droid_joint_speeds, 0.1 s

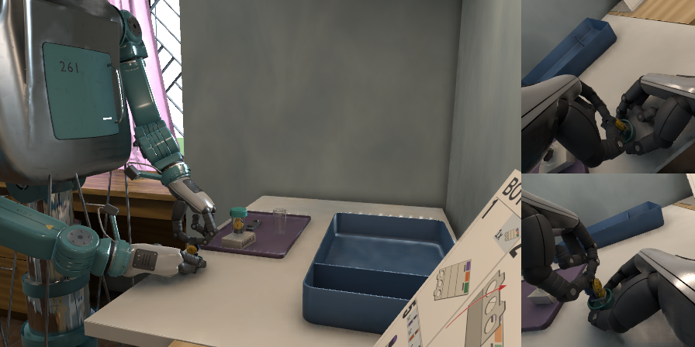R joints -6 9 -22 76 -65 18 137, 385 -33 11, 19 89 -41, 98 -20 3, 21, tips 16 21 124, 15 70 125, 7 44 67. L joints 18 6 -56 94 -11 -72 56, 385 -25 43, -4 -9 -99, -100 8 3, 7, tips 18 -31 106, 19 -61 107, 6 -45 63. Torso joints 401. Base. Camera 754 -732 326, -30 94 -17, 95 30 0

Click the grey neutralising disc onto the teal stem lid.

[0.01, 0.00, 0.00, -0.01, 0.00, 0.00, 0.00, 0.94, 0.000, 0.000, 0.000, 0.000, 0.000, 0.000, 0.000, 0.000, 0.000, 0.01, -0.02, 0.00, -0.06, -0.01, 0.03, 0.01, 1.00, 0.001, -0.014, -0.004, 0.002, 0.015, -0.013, 0.000, 0.000, 0.000, 0.000, 0.000, 0.000, 0.00]
